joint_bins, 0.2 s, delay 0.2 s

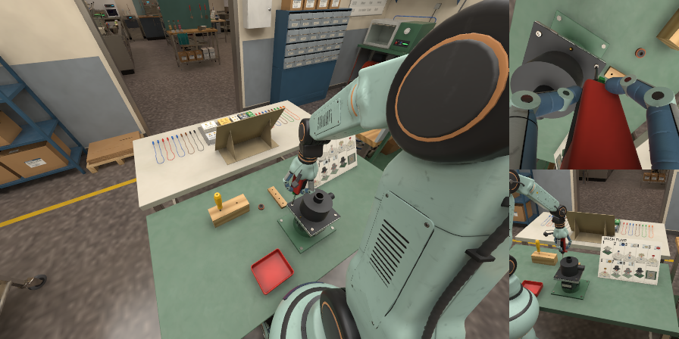R joints 15 9 122 1 45 -27, 373 -100 276, 1 -1 -100, 98 20 1, 36, tips 0 -23 143, 28 7 144, -22 14 145. Torso joints 317. Base. Camera 42 185 790, 66 -22 -72, -31 -95 0

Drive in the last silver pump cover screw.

128 122 126 128 136 123 38 128 128 128 128 128 128 128 128 128 128 128 128 128
